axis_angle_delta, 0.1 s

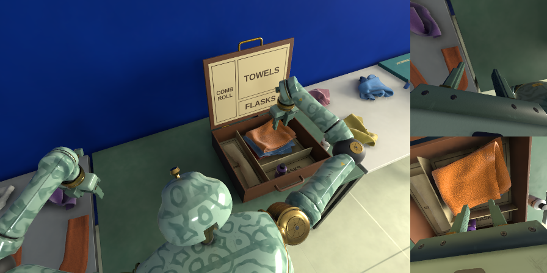R 514 -492 174, 6 -6 -100, -1 -100 6, 41. L 477 296 214, 10 0 -100, -49 -87 -5, 59. Base. Camera -30 48 924, 62 -22 -75, -38 -92 -5

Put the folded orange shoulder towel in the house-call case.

right position: -0.5 -1.0 -2.8; rotation: -0.20 0.98 -0.02 1.1; gripper: 3.8
left position: 0.0 0.0 0.0
base: 0.0 0.0 0.0
